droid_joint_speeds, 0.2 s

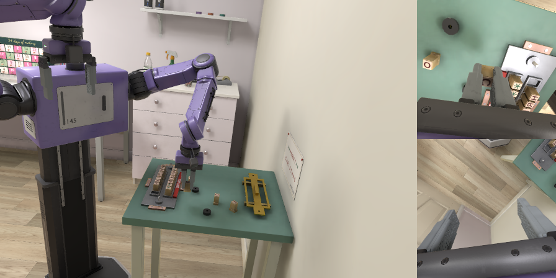R joints 158 38 59 99 98 125 -173, 391 -163 452, 0 0 -100, 0 100 0, 94. L joints 123 44 41 115 84 70 -7, 453 205 88, 1 0 -100, -71 -71 -1, 18. Torso joints 831. Base. Camera 1153 -476 666, -63 68 -38, 71 70 10

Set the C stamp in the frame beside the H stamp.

[0.00, 0.00, 0.00, 0.00, 0.00, 0.00, 0.00, 0.00, 0.09, -0.09, 0.09, 0.83, -0.31, -0.09, 0.90, 1.00, 0.000, 0.000, 0.000, 0.00]
